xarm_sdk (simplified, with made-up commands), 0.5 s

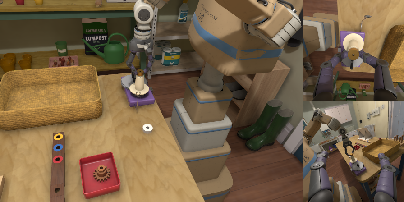R 324 -291 345, 38 92 -7, 86 -38 -33, 126, tips 0 -74 146, 0 74 147. L 385 59 150, 0 0 -100, 99 16 0, 23, tips 0 20 146, 0 -20 146. Base. Camera 570 816 637, -24 -74 -63, -97 24 8
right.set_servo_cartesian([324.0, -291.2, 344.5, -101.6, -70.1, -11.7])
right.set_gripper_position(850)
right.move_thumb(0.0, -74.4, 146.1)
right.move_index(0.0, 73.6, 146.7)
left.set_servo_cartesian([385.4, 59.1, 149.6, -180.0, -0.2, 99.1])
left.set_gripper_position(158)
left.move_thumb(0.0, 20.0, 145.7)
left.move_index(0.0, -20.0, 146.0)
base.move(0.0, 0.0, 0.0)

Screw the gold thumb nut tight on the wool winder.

right.set_servo_cartesian([324.0, -290.8, 344.7, -101.8, -70.2, -11.5])
left.set_servo_cartesian([384.9, 59.5, 149.5, -179.8, -0.2, 37.6])
left.set_gripper_position(60)
left.move_thumb(0.0, 8.4, 141.1)
left.move_index(0.0, -1.5, 138.5)
base.move(0.2, 0.2, 0.0)
